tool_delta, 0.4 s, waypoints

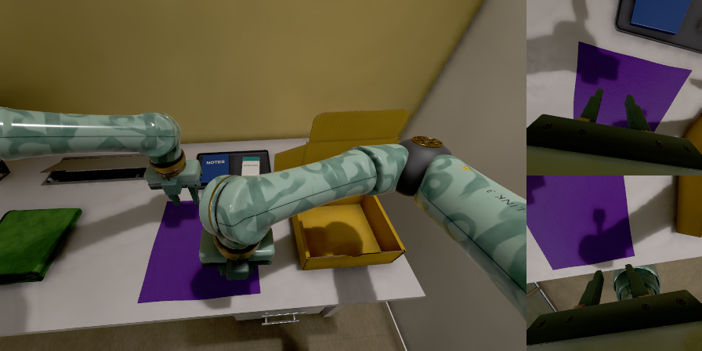R -51 423 140, -10 99 -1, 99 10 8, 40. L -201 449 320, 0 100 -1, 100 0 7, 40. Base. Head -5 48. Camera 548, 0 74 67, 100 0 0

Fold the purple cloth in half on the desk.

R489419539503500501500 L505504507500500500500 B500500500
